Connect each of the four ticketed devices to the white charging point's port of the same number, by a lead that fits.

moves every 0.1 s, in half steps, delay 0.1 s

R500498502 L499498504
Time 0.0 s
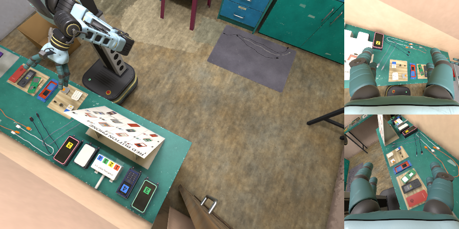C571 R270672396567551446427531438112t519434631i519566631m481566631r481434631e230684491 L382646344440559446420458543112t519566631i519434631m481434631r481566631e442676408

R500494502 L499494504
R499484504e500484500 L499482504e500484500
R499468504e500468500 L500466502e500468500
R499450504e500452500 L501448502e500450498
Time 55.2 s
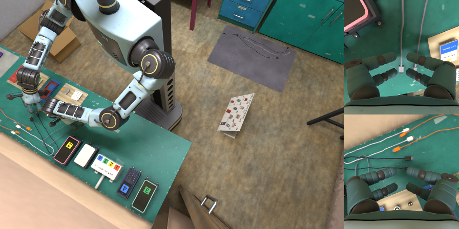C571 R317715336457580458436505576016t518484609i519516609m481516609r481484609e356667434 L373732324500600500438500578016t519516609i519484609m481484609r481517609e447664308

L518558511
L509544506
R502498500 L507530504
hold
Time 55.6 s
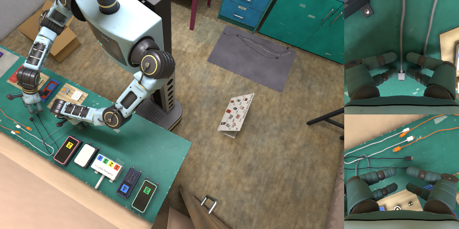C571 R317715335457580458436505576016t518484609i519516609m481516609r481484609e356667433 L375741325500600500439500579016t519516609i519484609m481484609r481516609e448667310

hold
hold
Lt500496501i500504501m500504501r500496501
hold
L504508499500500500500t500496501i500504501m500504501r500496501
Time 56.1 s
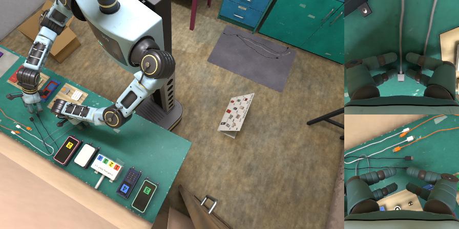C571 R317715336457580458436505576016t518484609i519516609m481516609r481484609e356667433 L375741326500600500439500579012t519513608i519486608m481486608r481515608e448667311

Lt500496501i500504501m500504501r500496501
Lt500496501i500504501m500499501r500501501
Lt500496501i500504501
Lt500496501i500504501
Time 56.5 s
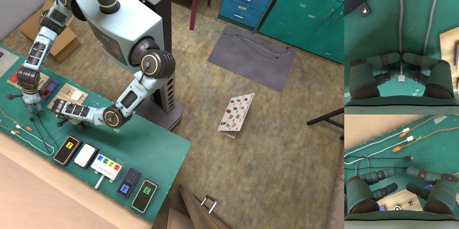C571 R317715336457580458436505576016t518484609i519516609m481516609r481484609e356667433 L375741326500600500439499579001t519508608i519491608m481489608r481511608e448667311

Lt500497501i500504501
Lt500496501i500504501
Lt500496501i500504501
Lt500495501i500505501
Lt500498498i500504497m500504498r500496498
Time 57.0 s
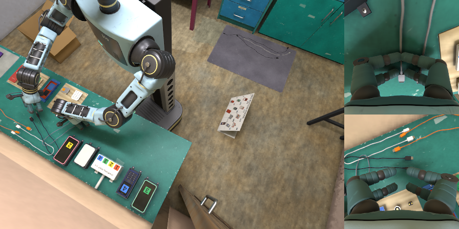C571 R317715336457580458436505576016t518484609i519516609m481516609r481484609e356667433 L375741326499600500439499579000t518505609i519493609m481488609r481513609e448668311

Lt500493494i500512491m500512492r500488492
Lt500489489i500518483m500518485r500482485
Lt500488489i500519483m500516486r500483486
L504502499t500488490i500518484m500512490r500488490
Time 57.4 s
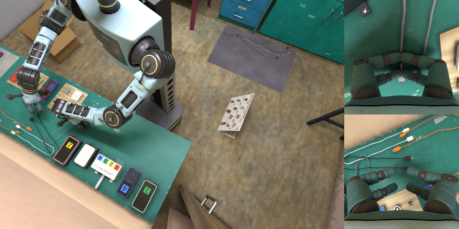C571 R317715336457580458436505576016t518484609i519516609m481516609r481484609e356667433 L375741326499600500439500579000t518504608i519493608m481494605r481507605e448668311

L504498499
L504494499i500519483m500513489r500487489
L504492499
L504490499i500518484m500512490r500488490
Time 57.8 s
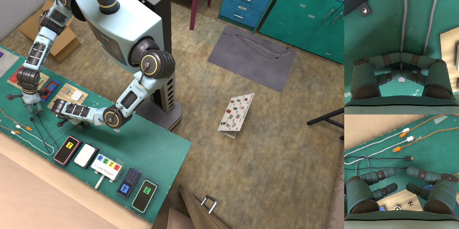C571 R317715335457580458436505576016t518484609i519516609m481516609r481484609e356667433 L375741326500600500439500579000t519504608i519493608m481494606r481507606e448668310

L504488501t500491493i500514489m500508494r500492494
L502484500t500493496i500510493m500504497r500496497
L502478500
L502472499
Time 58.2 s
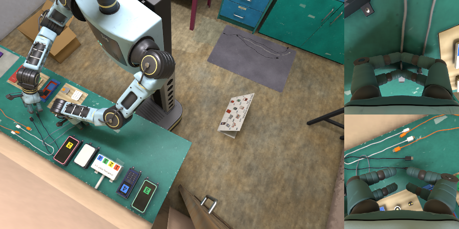C571 R317715335457580458436505576016t518484609i519516609m481516609r481484609e356667433 L375739326500600500439500579000t519505609i519493609m481494606r481507606e449667310

L502470499t500493495i500511492m500505497
L502478499r500495497
hold
hold
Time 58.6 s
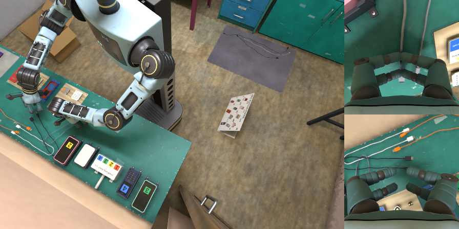C571 R317715335457580458436505576016t518484609i519516609m481516609r481484609e356667433 L375735325500600500439500579000t519504609i519493610m481494606r481507606e449667308

L504498501
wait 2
L504498499500504502500
L507496498499512504500
L513492497496532507500e514496477
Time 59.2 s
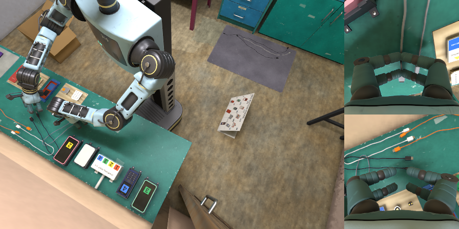C571 R317715335457580458436505576016t518484609i519516609m481516609r481484609e356667433 L375735325500600500439500579000t519504609i519493610m481494607r481507607e449667308

L520490495494550509500e523494464
R511500498502500499500 L527486492491568512500
R526504496508500494500 L531486491488578514500t500492494i500512491m500506495r500494495
R556512491516500485500 L535484490485584513500t500491493i500514489m500508494r500492494
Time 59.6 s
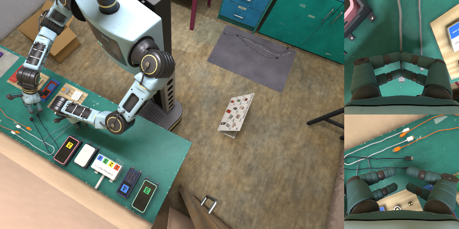C571 R317715335457580458436505576016t518484609i519516609m481516609r481484609e356667433 L377733325495600498459500591000t519504609i519493610m481494607r481507607e453666303

R585520488522500477500 L537484491483586512500t500490491i500516487m500510492r500491492
R613528484530500468500 L539484491481586512500t500489490i500517485m500511490r500489490e538480452
R632532481536500463500 L541484491479586511500t500487489i500519483m500513489r500487489e538476452
R642536481539500460500 L541486491477586509500t500486488i500520481m500514487r500486487e536472453
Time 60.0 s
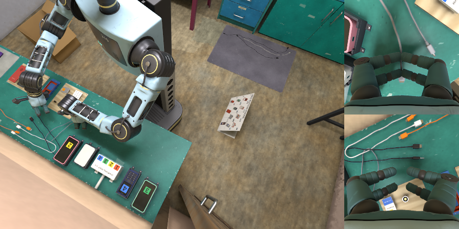C571 R329719334466588467436504577016t518484609i519516609m481516609r481484609e357670428 L383731323485599493506508600000t519504609i519493609m481494607r481506607e460665295

R647536480539500460500 L544486490475584508500e538472456
R640534483538500462500 L546486489471584507500e537470458
R627530484535500465500 L546488489469582507500e537468459
R597522489527500474500 L548490489468582505500e536466463
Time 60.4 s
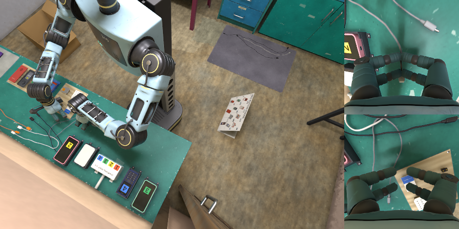C571 R352725331487598487437502578016t518484609i519516609m481516609r481484609e362674415 L389728321475596489550523584000t519504609i519493609m481494607r481506607e466660287

R565512493517500481500 L548490487466582504500e535464465
R535506498509500490500 L548490487464580504500e535462467
L549490485462580503500
L547492483461578501500
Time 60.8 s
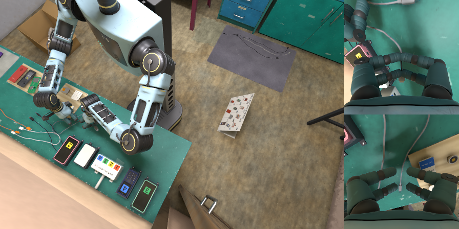C571 R365728330499600500437500578016t518484609i519516609m481516609r481484609e366676407 L396727319465592484580538547000t519504609i519493609m481494607r481506607e472654281

L548492481457578500500
L548492479455576499500
L548494479455576499500e532460477
L546494478455570499500e530460478
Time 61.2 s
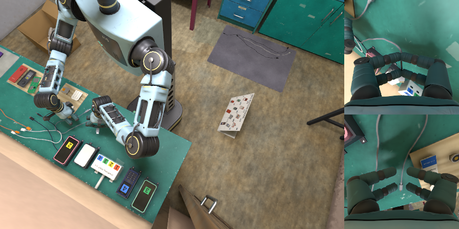C571 R366728330500600500437500578016t518484609i519516609m481516609r481484609e366676406 L404725315457588480590544498000t519504609i519493609m481494607r481506607e478649277

L543494477457562498500
L531496483467546498500
L521496489478530499500
L511498497488516499500t500487488i500519482m500513488r500487488
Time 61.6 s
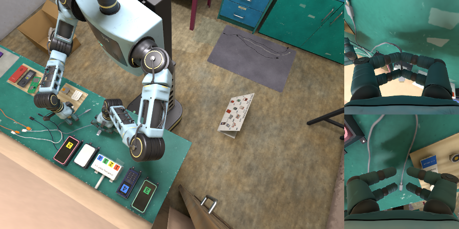C571 R366728330500600500437500578016t518484609i519516609m481516609r481484609e366676406 L410724312449583477582538456000t519504609i519493609m481494607r481506607e483643274

Lt500490491i500516487m500510492r500490492
Lt500492495i500512492m500506496r500494496
Li500511492m500505496r500495496
hold
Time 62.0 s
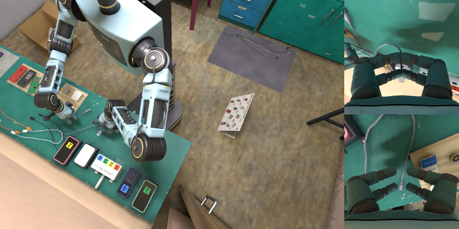C571 R366728330500600500437500578016t518484609i519516609m481516609r481484609e366676406 L412724311448582476578535449000t519504610i519493610m481494607r481506607e484642274

Lt500492494i500512491m500506496r500494496
hold
hold
R499500504
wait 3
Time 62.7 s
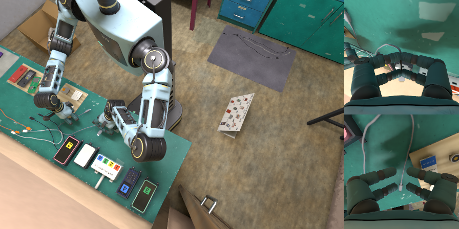C571 R365728330500600500437500578016t518484609i519516609m481516609r481484609e366676407 L412724311448582476578535449000t519504610i519493610m481494607r481506607e484642274

hold
R505504505500502500500
R510510509500504500500
R522522520500510500500
R531532526500516500500
R536542531500518500500
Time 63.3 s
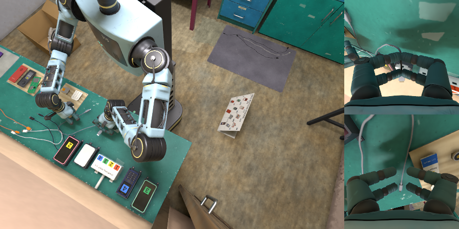C571 R367730331500600500439500579016t518484609i519516609m481516609r481484609e367677408 L412724311448582476578535449000t519504610i519493610m481494607r481506607e484642274

R534546529500516500500
R524548520500512500500
R514544512
R507534506e503502503
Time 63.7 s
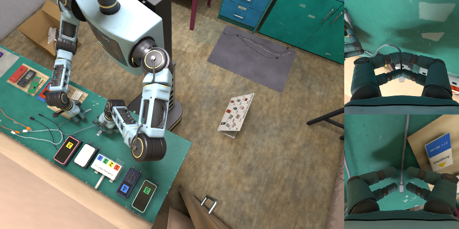C571 R372737336500600501446499584016t518484609i519516609m481516609r481484609e370680412 L412724311448582476578535449000t519504610i519493610m481494607r481506607e484642274

R503522503
hold
hold
hold
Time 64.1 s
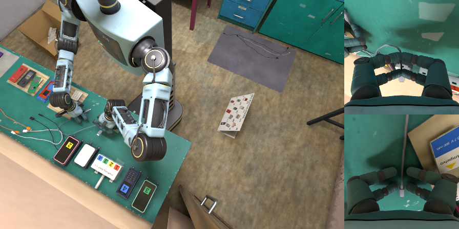C571 R372741336500600500447500585016t518484608i519516608m481516608r481485608e371680412 L412724311448582476578535449000t519504610i519493610m481494607r481506607e484642274

Rt500504501i500496501m500496501r500504501
hold
Rt500504501i500496501m500496501r500504501
Rt500504501i500496501m500496501r500504501
Rt500504501i500496501m500496501r500504501
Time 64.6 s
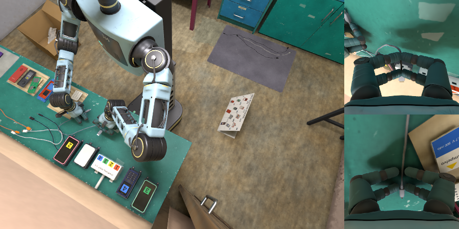C571 R373741336500600500447500585008t518489608i519512608m481512608r481488608e371681412 L412724311448582476578535449000t519504610i519493610m481494607r481506607e484642274

Rt500504501i500496501m500501501r500499501
Rt500504501i500496501
Rt500504501i500496501
Rt500504501i500496501
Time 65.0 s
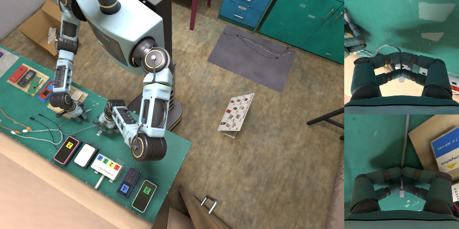C571 R373741336500600500447500585000t518494608i519508608m481511608r481490608e371681412 L412724311448582476578535449000t519504610i519493610m481494607r481506607e484642274

Rt501504501i500496501
Rt501499501i500499500m500500501r500500501
Rt501504497i500492494m500492495r500508495
Rt500508492i500485487m500485488r500515488
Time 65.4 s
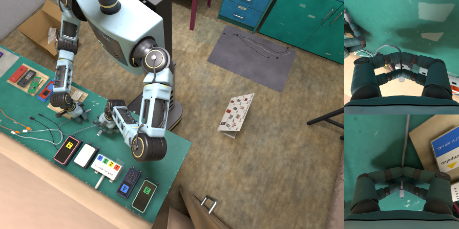C571 R373741336499600500447500585000t518495609i519508609m481512609r481488609e371681412 L412724311448582476578535449000t519504610i519493610m481494607r481506607e484642274

Rt500512490i500482483m500482484r500518484
Rm500484486r500516486 L502498500
R500500502t500510492i500484487m500488490r500512490 L508500494501500496500
R500496502t500508494i500487490m500491493r500510493 L516502485504500493500
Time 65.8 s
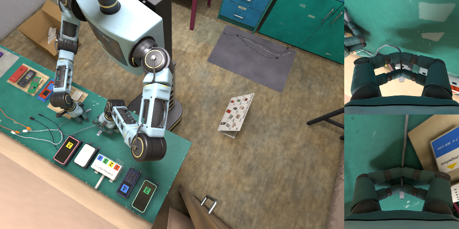C571 R372741336499600500448500585000t518495607i519507607m481507605r481493606e371681412 L412724311448582476578535449000t519504610i519493610m481494607r481506607e484642274

R500492502t500506496i500489493m500493496r500507495 L538504464507500481500
R501490502t500505497i500492495m500496497r500505497 L561506443511500470500e560464490
R501490502t500503499i500494497m500498499r500502499 L584510424516500459500e582460491
R501490502t500502499i500496498m500499500r500501500 L597512413520500451500t500491493i500513490m500507495r500493495e585460496
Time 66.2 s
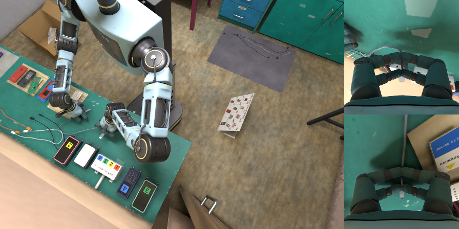C571 R372741336500600500447500585000t519495608i519507608m481507607r481493607e370681412 L417725306455587479581530450000t519504610i519493610m481494607r481506607e489638272

R501490502m500499500 L601510405521498447500t500490492i500515488m500509493r500491493e578464500
R502488500498496500500r500501499 L601510405521498447500t500489490i500517486m500510491r500490491e563474505
R505482495496486499500t500503499 L590516417520500453500t500488489i500518484m500512489r500488489
R509478488494472501500 L577524430516500459500t500487487i500520481m500514487r500486487
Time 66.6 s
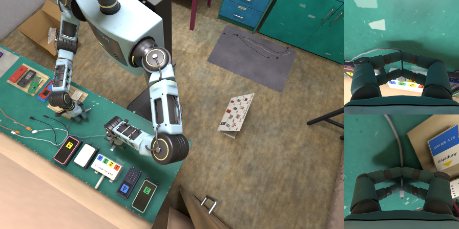C571 R373739336500600500447500585000t519495608i519507609m481509608r481492608e370680412 L433727291481598489587512453000t519504610i519493610m481494607r481506607e503632272

R518476478489450503500 L553534453511500472500t500486486i500521479m500515485r500485485
R524480469484432506500r500502499 L531540473506500483500t500487487i500520481m500514487r500486487
R529484464481420510500 L513536489t500489490i500516486m500510491r500490491
R534486463481414512500 L505526497t500492494i500512491m500506495r500494495
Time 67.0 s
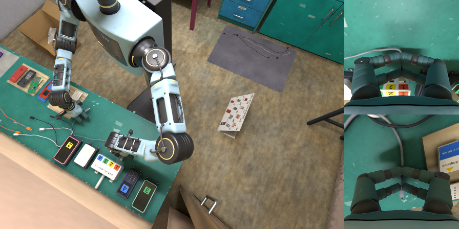C571 R375736332499600495429503570000t519495609i519507609m481509608r481492608e369679412 L444733282499600497588500453000t519504610i519493610m481494607r481506607e505632272

R536486463480412514500i500495497e480486489
R537486466482410516500
R539486468481410520500
R538488470482412522500
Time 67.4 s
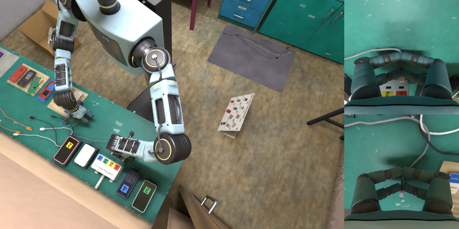C571 R380733326497599483404501528000t519495609i519507609m481509608r481492608e366677410 L444736281500600497588498453000t519504610i519493610m481494607r481506607e504634272

R538488470482412524500
R538490472483414527500
R537490474482414531500e483480486
R535490476484414533500m500498499
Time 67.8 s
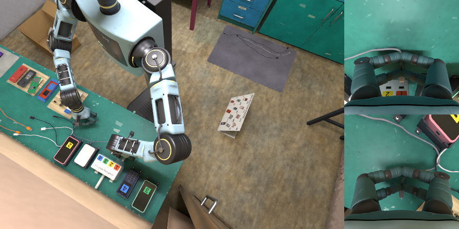C571 R386732320495596472403488479000t519495609i519507609m481509608r481492608e364675408 L444736281500600497588498453000t519504610i519493610m481494607r481506607e504634272

R534492477488414534500
R534494479494416534500
R534494479505416532500
R531496483513416530500
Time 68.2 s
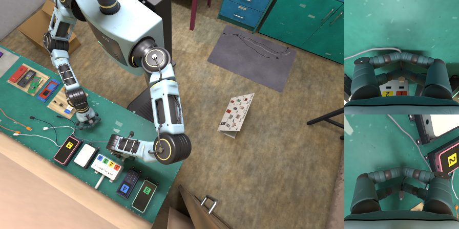C571 R392730316493592462428469438000t519495609i519507609m481509608r481492608e362672405 L444736281500600497588498453000t519504610i519493610m481494607r481506607e504634272

R531496483522416528500
R529496484524414527500e498462432
R526496486525414523500t500503498m500498499r500502499e502460431
R524494485526412521500i500494496r500502498e506460434
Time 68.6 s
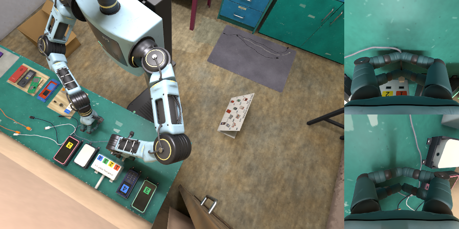C571 R397730313494594468470467410000t519495609i519507609m481507607r481493607e361667396 L444736281500600497588498453000t519504610i519493610m481494607r481506607e504634272

R522494487524412518500t500504497i500493496m500497498r500503498e511462437
R522492487525412516500t500503498i500495497m500499499r500501499
R520492486523412514500t500501499i500498498m500501500r500499501
R518490486524410510500i500498498m500501501
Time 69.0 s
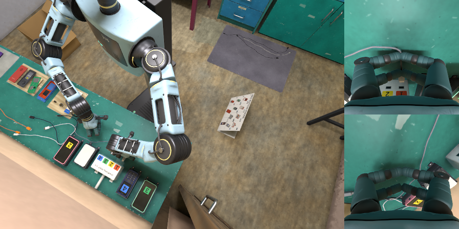C571 R401729310497598479520480404000t519495609i519507609m481507607r481494607e362661386 L444736281500600497588498453000t519504610i519493610m481494607r481506607e504634272

R516490485523410508500
R514490485523410506500
R512496484520416503500t500501499i500498498
R510504486516426500500
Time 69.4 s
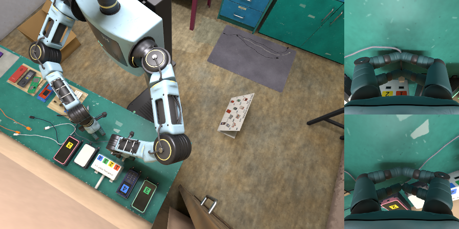C571 R404728308499600492565494425000t519495609i519507609m481508608r481492608e366656377 L444736281500600497588498453000t519504610i519493610m481494607r481506607e504634272

R506520491513446499500
R505532495508466500500
R502534500
R501526502
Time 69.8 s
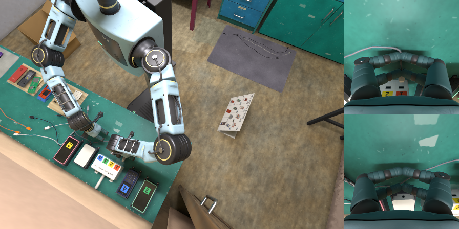C571 R405731306500600500587500451000t519495609i519507609m481508608r481492608e372655372 L444736281500600497588498453000t519504610i519493610m481494607r481506607e503634272

hold
R501506502t500500499
hold
Ri500499499
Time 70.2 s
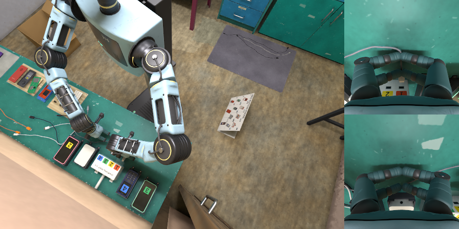C571 R405734306500600501589500454000t519494609i519507609m481508608r481492608e373657372 L444736281500600497588498453000t519504610i519493610m481494607r481506607e503634272

Ri500499499
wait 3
R497498503i500498499
L499498504
Rt500501500
hold
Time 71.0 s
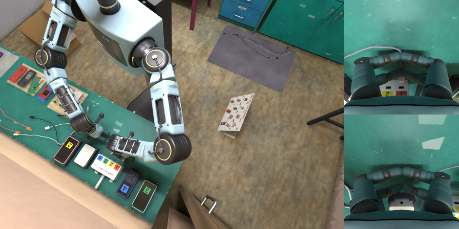C571 R405734306500600501588500453000t519494608i519507609m481508608r481492608e373657372 L444736281500600497588498453000t519504610i519493610m481494607r481506607e503634272

hold
R501494502
R501490504t500498500i500502499m500502500r500498500
R499480506498506500500t500492500i500507500m500506501r500494501
R498472508496516499500t500488500i500511500m500509501r500491501
